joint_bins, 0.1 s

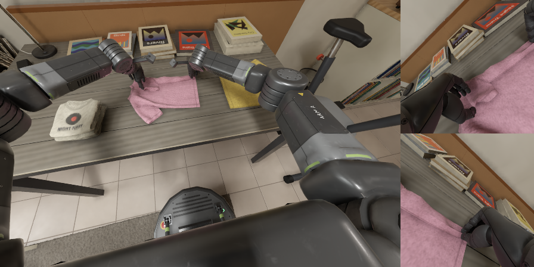R joints 87 17 -88 55 44 -49 55, 753 -111 765, 16 -1 -99, 99 0 16, 0, tips 15 40 125, 21 52 126, 4 47 124, -12 47 122, -28 49 110. L joints 97 25 -98 68 61 -56 56, 700 136 791, 0 0 -100, -100 0 0, 35, tips 15 -22 124, 21 -72 125, 4 -72 126, -12 -73 121, -27 -74 109. Torso joints 180. Base. Head -12 52. Camera 148 -15 1248, 45 -13 -88, -20 -98 4

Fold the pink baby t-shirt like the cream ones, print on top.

128 128 128 128 128 128 128 0 128 128 128 128 128 128 128 128 128 128 128 128 128 128 128 128 125 126 124 129 130 128 93 128 128 128 128 128 128 128 128 128 128 128 128 128 128 128 128 128 128 128 128 128
